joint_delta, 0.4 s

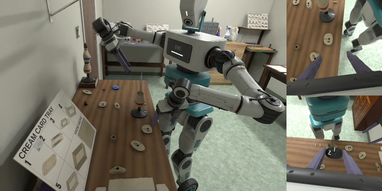R joints 100 31 -85 79 -49 106 -93, 403 -104 321, -49 27 -83, 49 87 0, 61. L joints 52 68 -56 121 -84 81 -52, 358 212 141, -6 -38 -92, -98 17 0, 93. Torso joints 401. Base. Camera 821 744 667, -47 -74 -48, -86 50 7

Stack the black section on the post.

R521471468488519526429490 L499500500499499499499500 B500500500
